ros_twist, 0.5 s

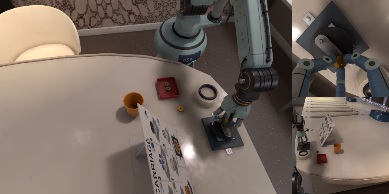R 565 -101 66, 1 0 -100, -98 -18 -1, 18, tips 0 -17 146, 15 7 146, -15 10 146. Base. Camera 778 -493 723, -51 16 -84, 29 96 1

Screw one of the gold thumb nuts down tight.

twist: {linear: {x: -0.001, y: 0.000, z: -0.001}, angular: {x: 0.00, y: 0.00, z: -0.01}}
gripper: {position: 0.026}
thumb: {thumb_x: 0.000, thumb_y: -0.038, thumb_z: 0.015}
index: {index_x: 0.050, index_y: 0.017, index_z: 0.023}
middle: {middle_x: -0.037, middle_y: 0.032, middle_z: 0.019}
cmd_vel: {linear: {x: 0.000, y: 0.000}, angular: {z: 0.000}}
